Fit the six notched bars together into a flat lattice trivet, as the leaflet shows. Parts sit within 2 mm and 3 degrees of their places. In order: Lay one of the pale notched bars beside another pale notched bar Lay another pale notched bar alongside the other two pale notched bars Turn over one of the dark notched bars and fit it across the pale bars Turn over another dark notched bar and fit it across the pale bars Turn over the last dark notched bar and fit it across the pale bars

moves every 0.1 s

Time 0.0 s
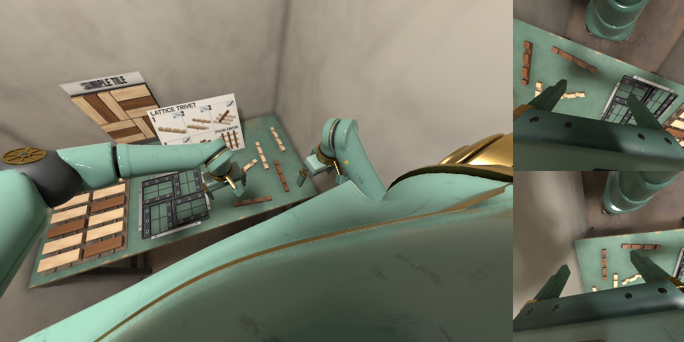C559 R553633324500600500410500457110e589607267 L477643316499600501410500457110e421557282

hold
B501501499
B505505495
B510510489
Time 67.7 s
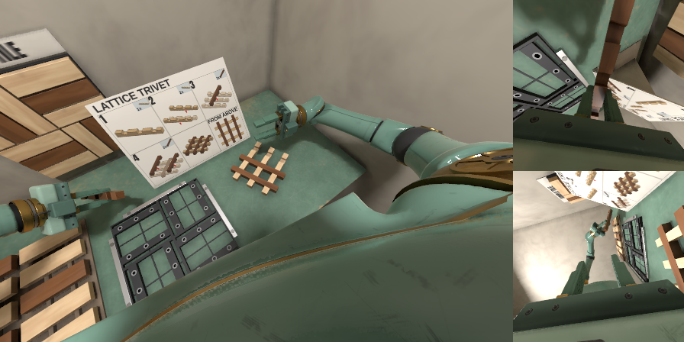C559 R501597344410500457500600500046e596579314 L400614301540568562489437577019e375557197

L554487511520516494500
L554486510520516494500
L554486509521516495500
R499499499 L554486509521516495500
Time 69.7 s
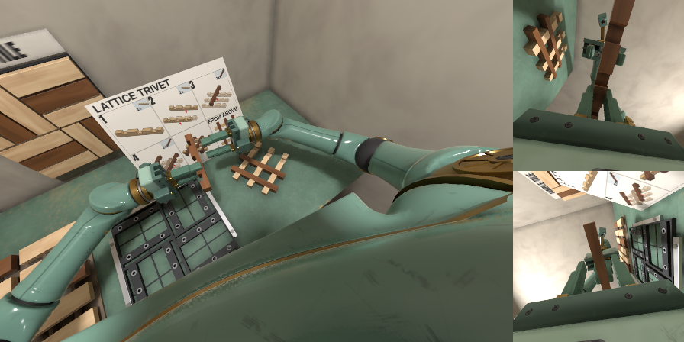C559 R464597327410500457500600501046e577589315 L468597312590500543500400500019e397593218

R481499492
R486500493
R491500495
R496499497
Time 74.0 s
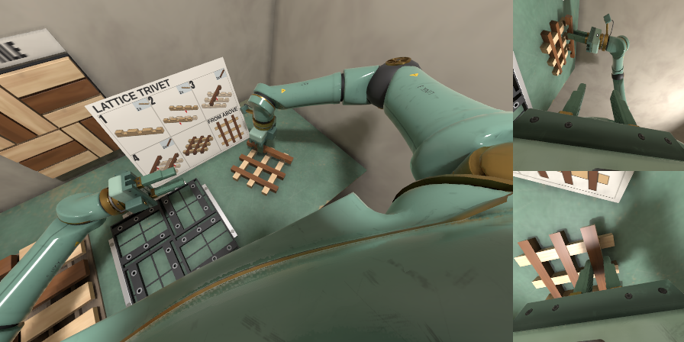C559 R508634356499600501547500588019e574554336 L454597305590500543500400500046e392589210

R499508499
R500507500
R500505500
hold
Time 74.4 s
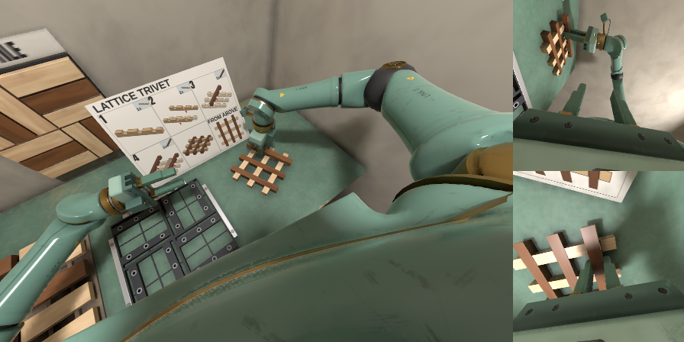C559 R507637356499600501547500588019e573556336 L454597305590500543500400500046e392589210

hold
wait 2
R500500500
R500502500
R501504500
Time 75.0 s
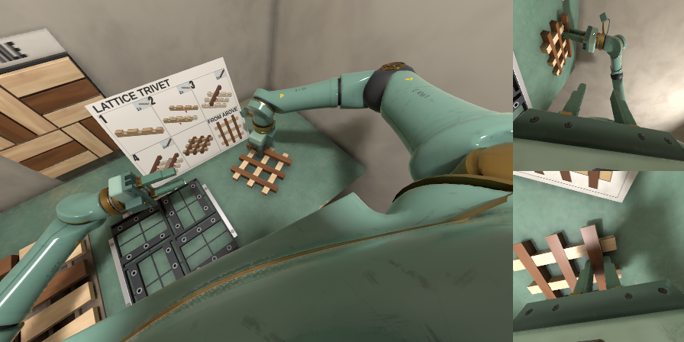C559 R507637356499600501547500588019e573556336 L454597305590500543500400500046e392589210

R501504500
R500505500
R500505499
R500505499
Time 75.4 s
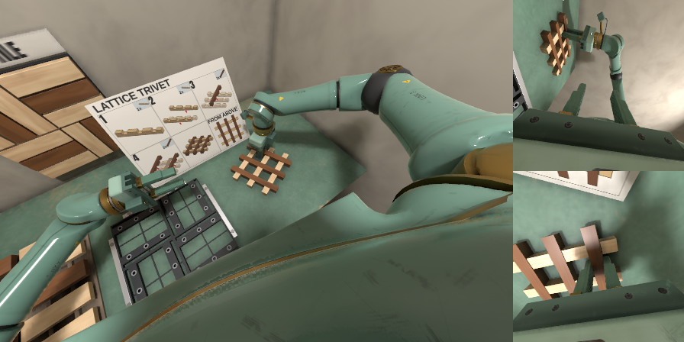C559 R507640356499600501547500588019e572558335 L454597305590500543500400500046e392589210

R500505500
R500505500
hold
hold
hold
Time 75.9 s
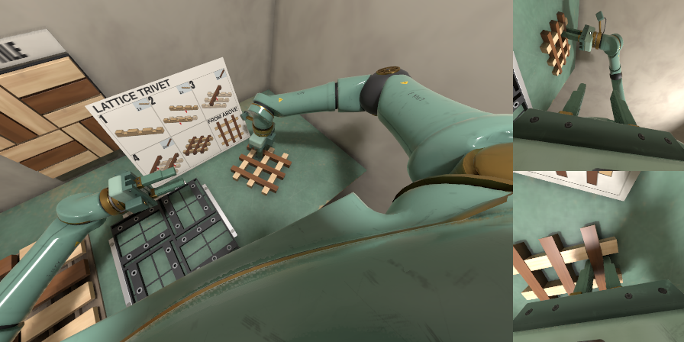C559 R507640357499600501547499588019e572558335 L454597305590500543500400500046e392589210

R500500500
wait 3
R500500500500500500515
R500500500500500500513
hold
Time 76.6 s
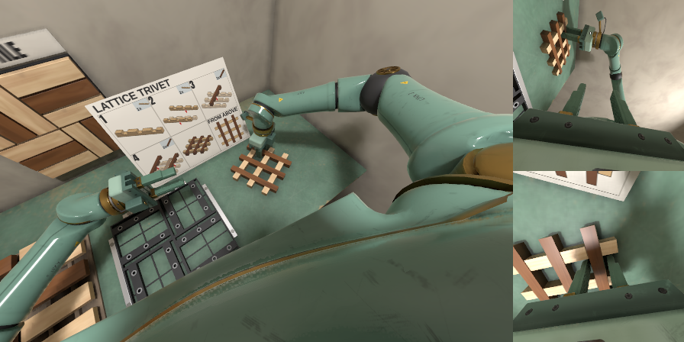C559 R507641357499600501547500588032e572558335 L454597305590500543500400500046e392589210

hold
hold
hold
R500491500
R500480499
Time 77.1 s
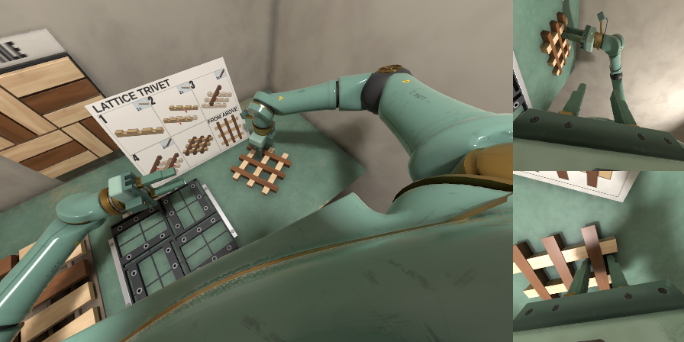C559 R507638357499600501547500588032e572558335 L454597305590500543500400500046e392589210

R503467493
R508457485500500500538
R515456471
R520460459
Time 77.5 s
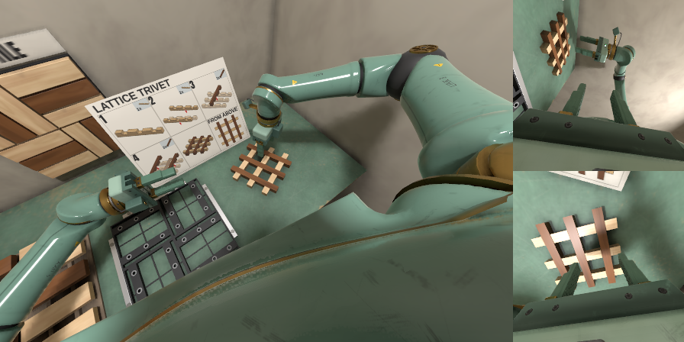C559 R512621347499600502547499588070e580549336 L454597305590500543500400500046e392589210

R522463454
R520466457
R516474466
R511483477
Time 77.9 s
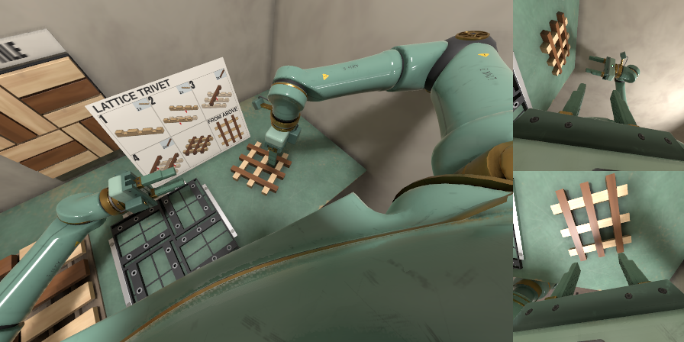C559 R519608332499600502547499588070e591542332 L454597305590500543500400500046e392589210

R506492488
hold
hold
hold
